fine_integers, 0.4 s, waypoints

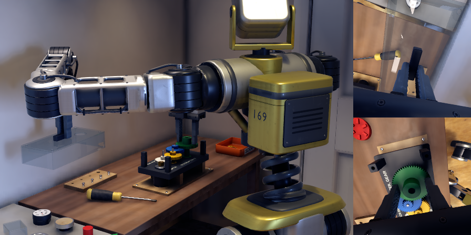R 442 -47 122, 0 0 -100, -90 -43 0, 46. L 425 367 204, 0 0 -100, 87 50 0, 13. Base. Camera -969 861 600, 83 -51 -24, -52 -85 0
44215,-4668,12164,26532,-16783,32,4573,42455,36730,20425,15733,27191,-20,1338,0,0,0

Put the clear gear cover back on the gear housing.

44481,-4972,13760,26382,-17014,31,4574,42464,34960,20528,15726,27189,-11,0,-2,5,-1
